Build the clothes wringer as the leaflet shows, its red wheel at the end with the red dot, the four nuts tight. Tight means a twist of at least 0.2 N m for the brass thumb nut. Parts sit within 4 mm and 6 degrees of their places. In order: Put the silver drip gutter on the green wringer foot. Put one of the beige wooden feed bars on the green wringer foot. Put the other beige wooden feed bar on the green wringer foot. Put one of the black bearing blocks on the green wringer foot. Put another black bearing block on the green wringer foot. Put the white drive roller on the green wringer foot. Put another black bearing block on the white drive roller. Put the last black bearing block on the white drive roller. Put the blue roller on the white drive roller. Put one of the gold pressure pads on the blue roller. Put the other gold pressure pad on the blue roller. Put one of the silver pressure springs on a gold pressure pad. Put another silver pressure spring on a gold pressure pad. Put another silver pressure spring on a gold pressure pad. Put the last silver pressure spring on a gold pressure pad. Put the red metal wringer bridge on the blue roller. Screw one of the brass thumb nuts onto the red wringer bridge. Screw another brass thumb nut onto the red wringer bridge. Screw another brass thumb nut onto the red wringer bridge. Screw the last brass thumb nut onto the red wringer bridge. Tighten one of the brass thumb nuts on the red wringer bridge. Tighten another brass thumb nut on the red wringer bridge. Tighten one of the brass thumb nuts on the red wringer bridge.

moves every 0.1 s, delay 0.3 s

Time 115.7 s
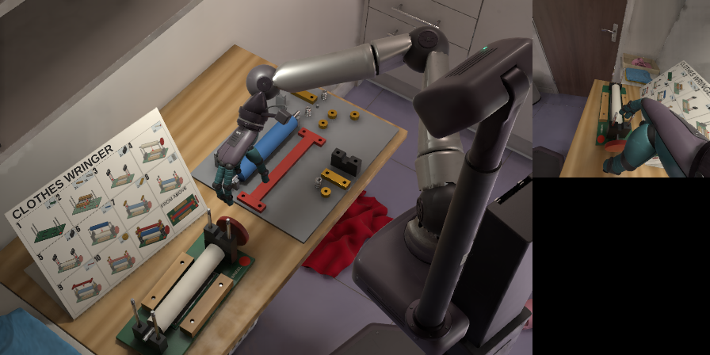C551 R488830509521592468417499445085t515497624i524597626m507597625r490540566l479539559e585771555

R554520532499525499500
R551519535499525499500e565501471
R549519538499526499500e559503469
R547519541499525500500e554504468
R544519544499525500500e546503468
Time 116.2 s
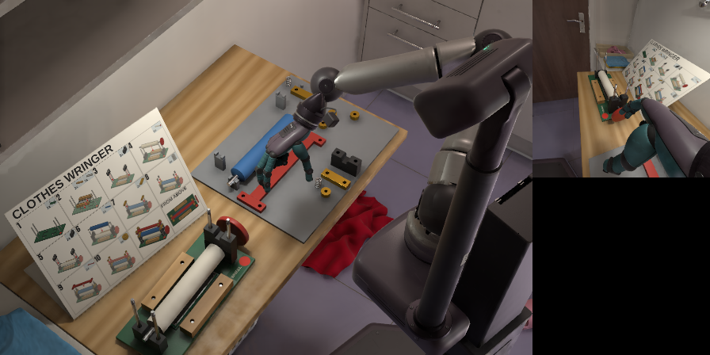C551 R511838520508591460403499477085t515497624i524597626m507597625r490540566l479539559e617768547

R543520547499525500500e540504470
R541520550499525500500e534505473
R540520553500525500500e529506476
R539521552500525500500e524508479
R537521551500523500500
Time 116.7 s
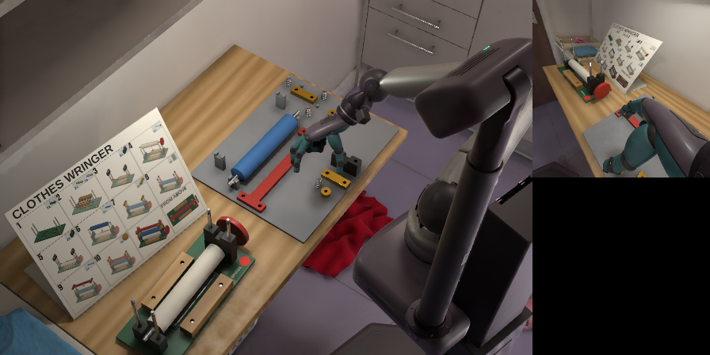C551 R529846537494590458401499513085t515497624i524597626m507597625r490540566l479539559e639769535

R532522544499520500500
R526522537499517500500
R519521526500512499500
R512519516500508499500
R506514508
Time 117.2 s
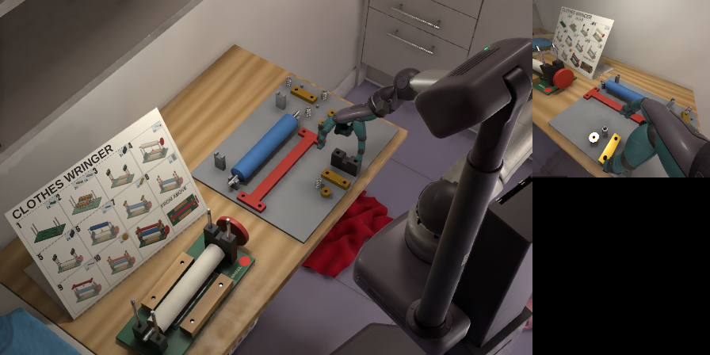C551 R544854558480590461411499545085t515497624i524597626m507597625r490540566l479539559e649773527

R502509503
R500504500
hold
hold
R500500499
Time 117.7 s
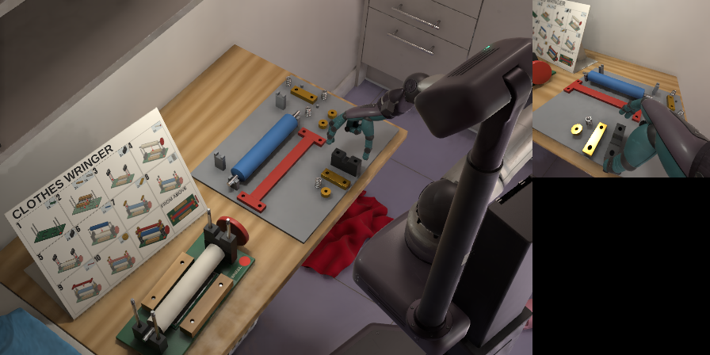C551 R549861565476590463416500555085t515497624i524597626m507597625r490540566l479539559e650776527

hold
hold
hold
hold
R498500498
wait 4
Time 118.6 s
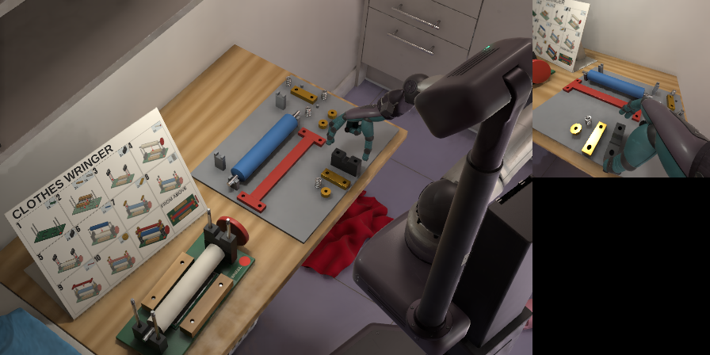C551 R549862565476590463416500555085t515497624i524597626m507597625r490540566l479539559e650776527

R500506499
R500512499
R500518499
R500520499
R500519499
R500516499
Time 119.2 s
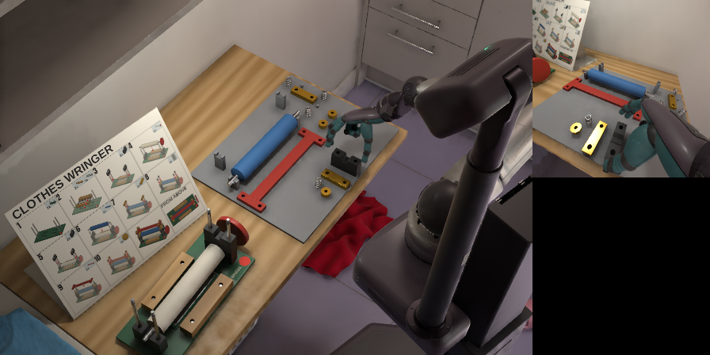C551 R548863565476590463416500555085t515497624i524597626m507597625r490540566l479539559e650777528

R500510499
R500505499
hold
hold
hold
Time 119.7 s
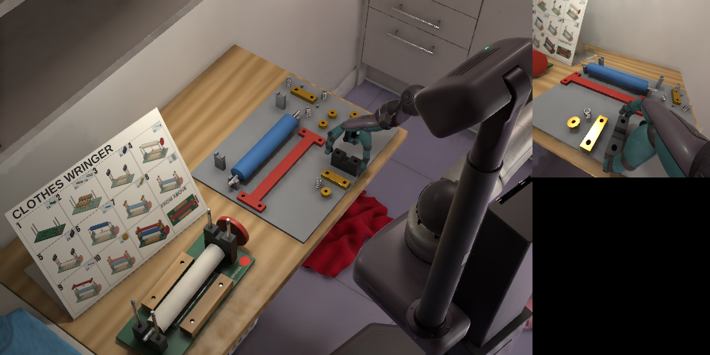C551 R548871565476590463416500555085t515497624i524597626m507597625r490540566l479539559e650781530

Rt500506500i500491500m500495500
hold
Rt500505500i500497500m500495500
Rt500501500m500495500
Rt500508501i500496500
Rt501526499i499487500m500489499r500501498l500500498
Rt502542494i499479499m499481497r500500497
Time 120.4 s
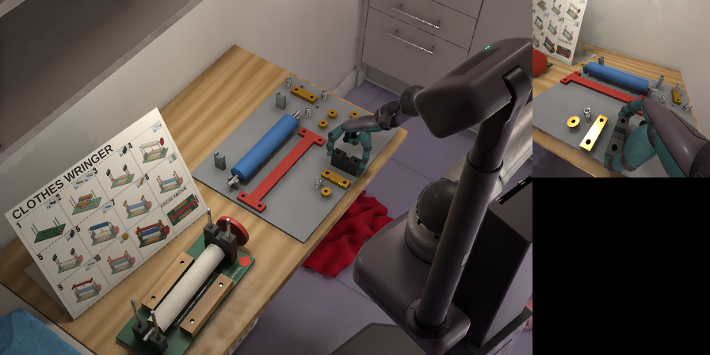C551 R548871565476590463416500555075t515501624i524590626m507592625r490540566l479539559e650782530

Rt503546491i498477498m499479496r500500497l501500497
R499493499i498475498m499477496r500500497
R499481497t503543492i498476498m500478496r500500497l501501498
R495468490t503539493i499478498m500480496r500500497l500500498e501479490
R489458479t503537494i499480499m500481497r500500497l500500498
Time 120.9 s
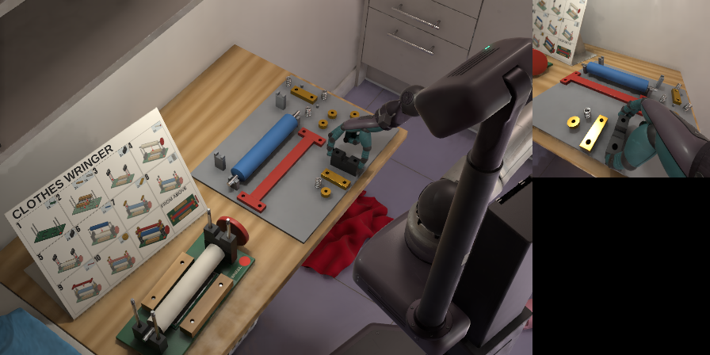C551 R548871565476590463416500555070t515505625i524590626m506590625r490540563l479539557e650782530

R480457466t502535495i499481499m499483498l500500498
R473461454t502531496i499484499m500486498r500501497l500501498
R469469446t502527497i499486499m500487498l500501498
R466475442t502525498i499487500m500488499
R465480440t502523499i499488500m499489499r499501499l500501499
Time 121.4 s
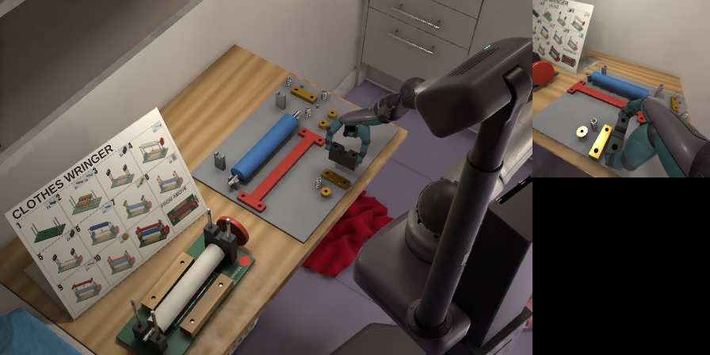C551 R545859560476590463416500555070t515504625i524589625m506589625r490540559l479540554e649772527

R464481440t501520499i499489500m499491499l500501499
R464482440t501519499i499490500m500491499r499502499
R463483440t501523499i499488500m500489499
R462483441t501524499i499487500
R461483441
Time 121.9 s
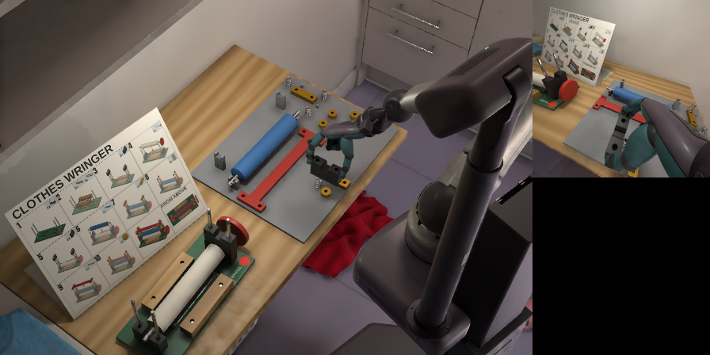C551 R532849538476590463416500555071t515504624i524589625m506590625r490541556l478541551e637752524

R460483442t501526498i499486500m500488499
R459483443t501528498i499485500m500487499
R458483444500499501500t502529497m500486498
R458482445
R457482447
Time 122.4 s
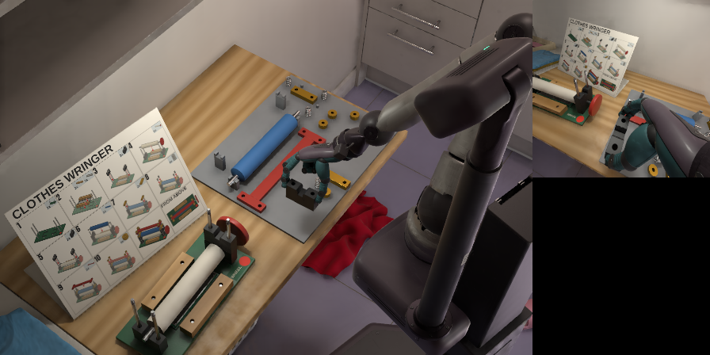C551 R516842514476590463416500555070t515504624i523589625m506589625r490543556l478542551e613732519

R457483450
R458484453
R462485458t501527498m500487499e467490460
R465485463e473494467
R467486466t501526498i500486500m500488499e477496472
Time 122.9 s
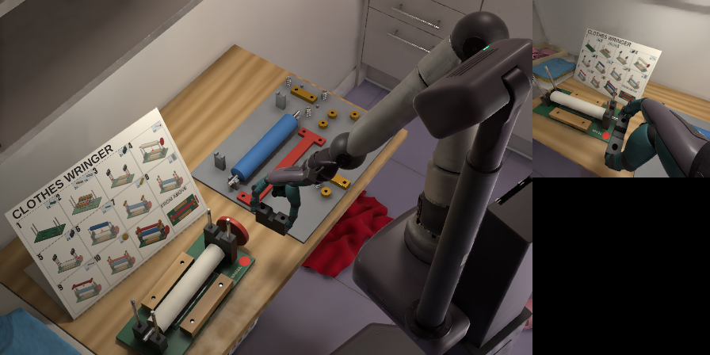C551 R498835493477590463416500554070t515504624i523589625m506589625r490543556l478542551e588720502

R467487468e478498474
R467488469i499486500e479499475
R467488470m499487498e479500475
R467487470e479501475
R466487471e479501475
